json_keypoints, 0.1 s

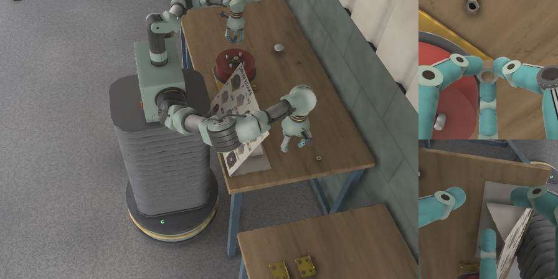R 443 -428 324, 1 0 -100, -93 36 0, 50, tips 0 -33 147, 28 16 147, -28 17 146. L 446 397 143, 1 1 -100, 36 93 1, 13, tips 0 14 146, 13 -7 146, -13 -7 146. Base. Camera -30 -1243 1518, 12 59 -80, 98 -20 0
{"right": {"points": [442.6, -429.0, 443.8, 476.0, -441.2, 324.0, 410.8, -415.7, 323.7], "thumb": [0.0, -33.4, 146.6], "index": [28.4, 16.3, 146.6], "middle": [-28.4, 16.5, 146.3]}, "left": {"points": [445.2, 395.9, 262.6, 451.8, 412.2, 142.8, 439.9, 381.4, 142.5], "thumb": [0.0, 13.9, 145.7], "index": [12.9, -6.9, 146.2], "middle": [-13.0, -7.5, 145.9]}, "base": [0.0, 0.0, 0.000]}

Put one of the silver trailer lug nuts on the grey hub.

{"right": {"points": [442.6, -429.1, 443.8, 476.1, -441.3, 324.0, 410.6, -415.7, 323.7], "thumb": [0.0, -33.7, 147.0], "index": [28.7, 16.0, 146.8], "middle": [-28.5, 16.7, 146.5]}, "left": {"points": [426.0, 365.1, 284.8, 425.6, 374.7, 164.8, 425.8, 354.7, 164.8], "thumb": [0.0, -2.4, 137.2], "index": [-8.8, 5.6, 131.7], "middle": [8.3, 4.3, 131.6]}}
